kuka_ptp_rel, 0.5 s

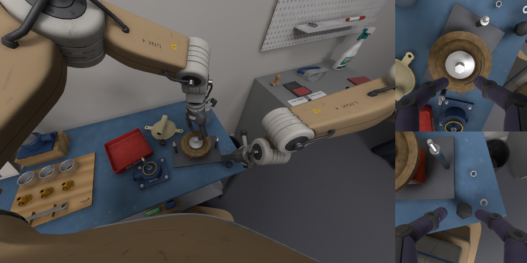R joints 98 14 -120 122 -56 -31 -88, 354 -104 91, 34 19 -92, 20 -97 -12, 39, tips 0 -28 146, 0 28 146. L joints 113 -9 -126 79 -55 28 -136, 414 54 160, 0 1 -100, -71 -70 -1, 35, tips 0 26 146, 0 -26 146. Torso joints 502. Base. Head 7 53. Camera 95 8 603, 59 7 -80, 12 -99 0

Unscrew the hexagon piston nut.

R: PTP_REL {A1 0.01, A2 -0.01, A3 0.00, A4 0.04, A5 -0.02, A6 -0.03, A7 0.05}
R: GRIP(39.1)
L: PTP_REL {A1 -6.47, A2 -1.25, A3 -3.09, A4 -3.44, A5 2.78, A6 -3.67, A7 -0.55}
L: GRIP(0.0)
L: SET_thumb({thumb_x 0.0, thumb_y -20.3, thumb_z -7.1})
L: SET_index({index_x 0.0, index_y 27.7, index_z -10.6})
